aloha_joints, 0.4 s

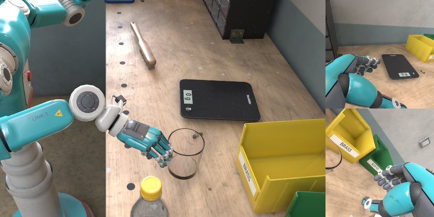R joints 19 98 -3 110 55 -57 59, 382 -372 139, 35 -14 -92, 82 -43 38, 27, tips 10 12 82, 14 50 83, 3 50 83, -8 50 80, -19 52 72. L joints 63 45 -5 105 87 -85 61, 380 146 221, 2 -87 -50, -100 -2 -1, 63, tips 10 8 81, 14 -69 82, 3 -70 83, -8 -70 80, -19 -69 68. Torso joints 304. Camera 302 -754 612, 16 72 -67, 98 -17 5
[1.093, 0.789, -0.086, 1.826, 1.512, -1.476, 1.065, 1.00, 0.010, 0.008, 0.081, 0.014, -0.069, 0.082, 0.003, -0.070, 0.083, -0.008, -0.070, 0.080, -0.019, -0.069, 0.068, 0.334, 1.712, -0.046, 1.913, 0.952, -0.996, 1.030, 0.43, 0.010, 0.012, 0.082, 0.014, 0.050, 0.083, 0.003, 0.050, 0.083, -0.008, 0.050, 0.080, -0.019, 0.052, 0.072, 0.304]

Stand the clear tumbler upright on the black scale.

[1.090, 0.791, -0.088, 1.827, 1.513, -1.472, 1.064, 1.00, 0.010, 0.008, 0.081, 0.014, -0.069, 0.082, 0.003, -0.070, 0.083, -0.008, -0.070, 0.080, -0.019, -0.069, 0.068, 0.721, 1.473, -0.326, 1.900, 0.957, -1.062, 0.793, 0.43, 0.009, 0.012, 0.083, 0.014, 0.050, 0.083, 0.003, 0.049, 0.083, -0.008, 0.051, 0.080, -0.019, 0.052, 0.072, 0.304]
